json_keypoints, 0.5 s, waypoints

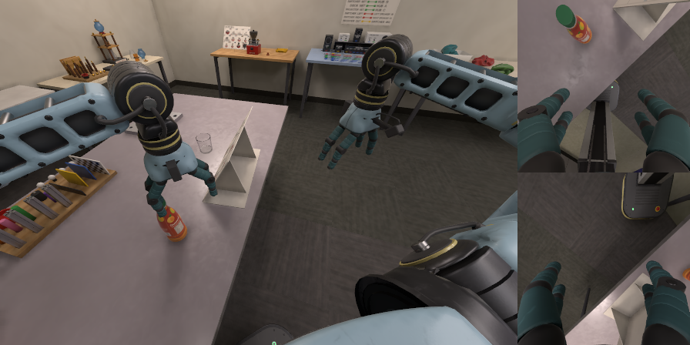R 373 -415 1115, 0 0 -100, 0 100 0, 112, tips 19 -66 131, 19 66 131, -19 66 131, -19 -66 131. L 423 -4 1105, 0 0 -100, 6 -100 0, 92, tips 19 54 131, 19 -54 131, -19 -54 131, -19 54 131. Base. Camera 127 -38 1426, 64 -31 -71, -43 -90 0
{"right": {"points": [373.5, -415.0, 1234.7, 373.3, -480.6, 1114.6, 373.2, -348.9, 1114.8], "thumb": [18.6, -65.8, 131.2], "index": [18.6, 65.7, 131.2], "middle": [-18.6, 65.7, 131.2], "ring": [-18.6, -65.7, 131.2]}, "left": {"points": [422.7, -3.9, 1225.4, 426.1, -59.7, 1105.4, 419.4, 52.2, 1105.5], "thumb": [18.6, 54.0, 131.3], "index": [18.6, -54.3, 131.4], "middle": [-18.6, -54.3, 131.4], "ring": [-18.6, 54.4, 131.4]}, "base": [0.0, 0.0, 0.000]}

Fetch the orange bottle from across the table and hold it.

{"right": {"points": [373.5, -414.6, 1234.8, 373.3, -480.4, 1114.8, 373.2, -348.7, 1114.9]}, "left": {"points": [498.1, 48.0, 1204.1, 513.8, 15.4, 1084.2, 483.4, 80.7, 1084.1], "thumb": [18.6, 32.3, 131.4], "index": [18.6, -33.9, 131.5], "middle": [-18.6, -33.9, 131.5], "ring": [-18.6, 34.0, 131.4]}, "base": [0.1, 0.0, -0.001]}
